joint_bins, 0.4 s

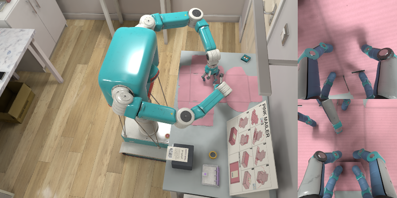R joints 72 15 -64 59 -88 64 -92, 519 63 837, -5 52 -85, 77 -53 -37, 34, tips 0 -24 123, 24 0 123, 0 23 123, -24 0 123. L joints 71 46 -77 98 -101 79 -77, 458 179 815, 1 0 -100, -80 -59 -1, 76, tips 0 45 123, 46 0 123, 0 -45 123, -45 0 123. Torso joints 416. Base. Camera 425 -821 2160, -21 49 -85, 97 21 -12

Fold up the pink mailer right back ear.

139 151 126 153 128 148 143 69 128 128 128 128 128 128 128 128 128 128 128 128 128 128 128 128 128 128 128 153 128 128 128 128 128 128 128 128 127 128 128 128 128 128 128 128
